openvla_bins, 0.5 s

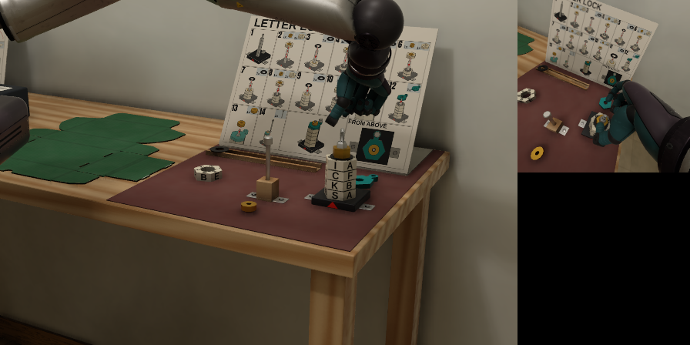R 133 -87 1251, -35 81 47, 44 -30 85, 30, tips 15 16 109, 15 78 110, 6 44 74, -10 40 66, -21 39 60. Base. Camera 465, 1 -95 -32

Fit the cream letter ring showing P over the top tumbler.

57 132 168 126 189 149 92 128 128 128 128 128 128 128 128 128 128 128 128 128 128 128 128 128 128
